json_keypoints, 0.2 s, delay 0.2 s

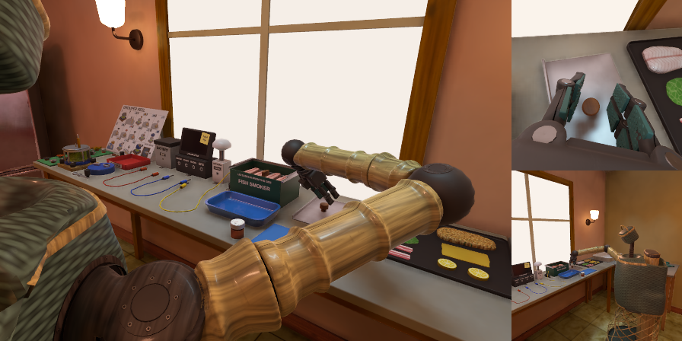R 818 -518 921, 37 -56 -74, -83 -55 0, 47. Camera -241 -377 1335, 95 11 -31, 13 -99 3
{"arm": {"points": [773.0, -450.2, 1009.1, 845.9, -499.0, 920.7, 789.6, -536.2, 920.5]}}

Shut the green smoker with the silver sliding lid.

{"arm": {"points": [773.9, -449.4, 984.7, 847.3, -497.4, 896.1, 791.3, -535.2, 896.0]}}
